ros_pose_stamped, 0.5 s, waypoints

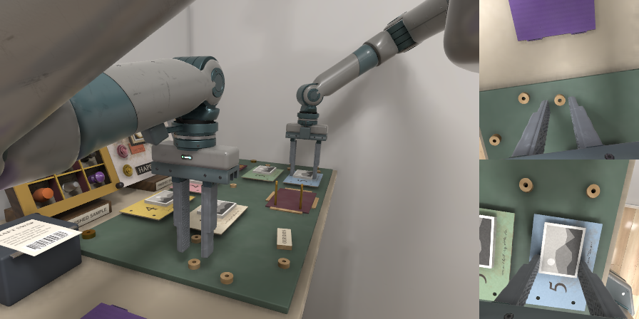R 567 -344 37, 0 1 -100, -91 -41 0, 63. L 397 227 50, 0 1 -100, 91 41 0, 32. Base. Camera 37 490 295, 69 -69 -22, -70 -71 3
right_pose: {position: {x: 0.5672, y: -0.3445, z: 0.0371}, orientation: {x: -0.841, y: 0.541, z: 0.002, w: 0.002}}
right_gripper: {position: 0.0632}
left_pose: {position: {x: 0.3972, y: 0.2271, z: 0.0504}, orientation: {x: -0.541, y: -0.841, z: -0.001, w: 0.003}}
left_gripper: {position: 0.0325}
base: {forward: 0.0000, left: 0.0000, turn_left: 0.000}

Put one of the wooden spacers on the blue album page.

right_pose: {position: {x: 0.5454, y: -0.2969, z: 0.0895}, orientation: {x: -0.841, y: 0.541, z: 0.002, w: 0.003}}
right_gripper: {position: 0.0582}
base: {forward: 0.0000, left: 0.0001, turn_left: 0.000}
